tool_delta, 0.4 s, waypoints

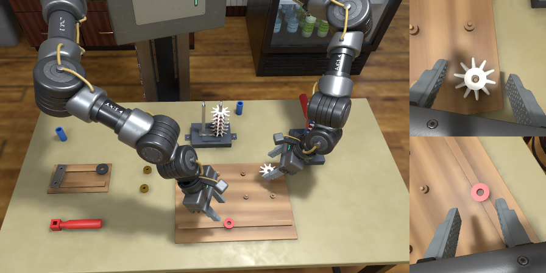R 48 821 385, 48 87 -13, -27 1 -96, 43. L 211 853 541, -49 86 13, 26 0 97, 72. Base. Camera 1672, 1 80 60, 100 -2 0

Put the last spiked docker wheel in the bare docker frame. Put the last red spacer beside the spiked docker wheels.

R514503546499500501500 L500500500500499500500 B500500500
